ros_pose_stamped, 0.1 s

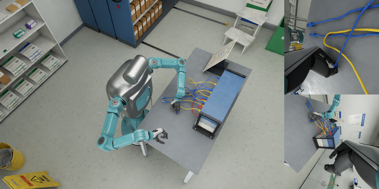R 515 -270 1190, 65 0 -76, 1 100 1, 14, tips 15 26 124, 15 68 126, 6 44 74. L 405 142 820, 57 -40 -72, 81 14 57, 3, tips 15 -33 124, 16 -60 125, 6 -43 73. Base. Camera 734 -658 2526, -36 39 -85, 82 57 -9
right_pose: {position: {x: 0.5147, y: -0.2701, z: 1.1897}, orientation: {x: 0.005, y: 0.938, z: 0.003, w: 0.348}}
right_gripper: {position: 0.0143}
right_thumb: {thumb_x: 0.0153, thumb_y: 0.0264, thumb_z: 0.1243}
right_index: {index_x: 0.0154, index_y: 0.0676, index_z: 0.1257}
right_middle: {middle_x: 0.0065, middle_y: 0.0437, middle_z: 0.0742}
left_pose: {position: {x: 0.4045, y: 0.1422, z: 0.8197}, orientation: {x: 0.653, y: 0.657, z: 0.064, w: 0.370}}
left_gripper: {position: 0.0033}
left_thumb: {thumb_x: 0.0152, thumb_y: -0.0331, thumb_z: 0.1244}
left_index: {index_x: 0.0157, index_y: -0.0595, index_z: 0.1250}
left_middle: {middle_x: 0.0064, middle_y: -0.0434, middle_z: 0.0733}
base: {forward: 0.0000, left: 0.0000, turn_left: 0.000}

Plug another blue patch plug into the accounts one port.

right_thumb: {thumb_x: 0.0156, thumb_y: 0.0266, thumb_z: 0.1243}
right_index: {index_x: 0.0155, index_y: 0.0674, index_z: 0.1253}
right_middle: {middle_x: 0.0064, middle_y: 0.0438, middle_z: 0.0744}
left_pose: {position: {x: 0.4050, y: 0.1420, z: 0.8195}, orientation: {x: 0.653, y: 0.657, z: 0.064, w: 0.371}}
left_gripper: {position: 0.0000}
left_thumb: {thumb_x: 0.0152, thumb_y: -0.0382, thumb_z: 0.1234}
left_index: {index_x: 0.0157, index_y: -0.0555, index_z: 0.1240}
left_middle: {middle_x: 0.0065, middle_y: -0.0434, middle_z: 0.0703}
base: {forward: 0.0001, left: 0.0000, turn_left: 0.000}
